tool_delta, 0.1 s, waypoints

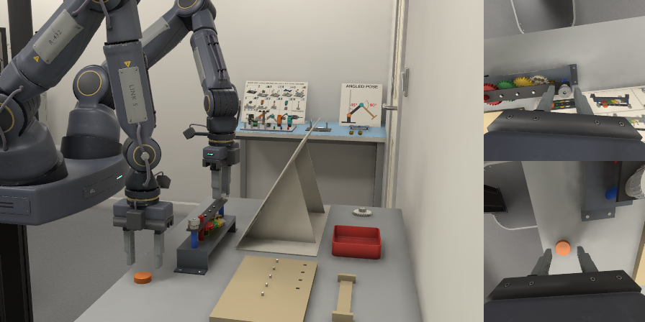R -195 433 1072, 0 100 -1, 97 0 -26, 50. L -50 367 1361, -1 100 0, 42 0 91, 38. Base. Camera 1257, 0 21 98, 100 -1 0

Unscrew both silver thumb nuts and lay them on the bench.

R526521470500500524488 L501500501500500499500 B500500500
